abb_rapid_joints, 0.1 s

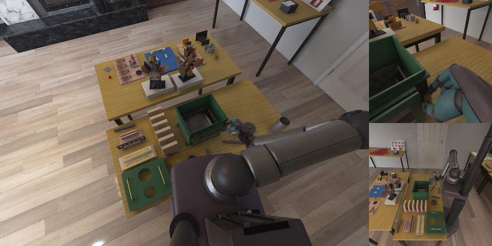R joints 81 76 21 121 -54 -39 22, 382 -162 148, 38 52 -77, 81 -59 0, 4, tips 15 33 124, 16 59 125, 7 45 63, -10 43 56, -22 42 51. Torso joints 834. Base. Camera 5 142 981, 46 -6 -88, -14 -99 0
MoveAbsJ [80.8,76.4,21.4,120.8,-54.3,-39.0,22.3], vmax, fine, tool0;
g_MoveTo 4.1;
Set_thumb [15.2,33.0,123.7];
Set_index [16.2,59.4,125.2];
Set_middle [6.5,44.8,62.8];
Set_ring [-9.7,42.6,56.0];
Set_little [-22.0,42.0,51.0];
Set_torso [834.2];
Set_base [0.0,0.0,0.0];

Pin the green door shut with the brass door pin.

MoveAbsJ [80.9,78.4,21.1,119.5,-54.5,-39.2,21.5], vmax, fine, tool0;
g_MoveTo 0.0;
Set_thumb [16.7,44.7,120.4];
Set_index [17.4,47.7,120.6];
Set_middle [6.5,44.8,62.6];
Set_ring [-9.8,42.9,55.9];
Set_little [-21.5,41.3,51.2];
Set_base [-0.1,0.0,0.0];
